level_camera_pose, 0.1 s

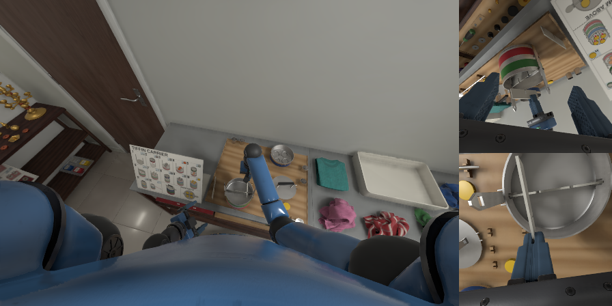R 101 778 347, 0 99 -10, -99 1 11, 2. L -134 698 142, 36 74 57, -47 -38 80, 94. Base. Camera 940, 0 84 55, 100 0 0
R525695337500599490401501511002 L466675285536574557453462580094 B500500500

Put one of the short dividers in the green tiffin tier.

R522695331499599490401500514000 L467675286
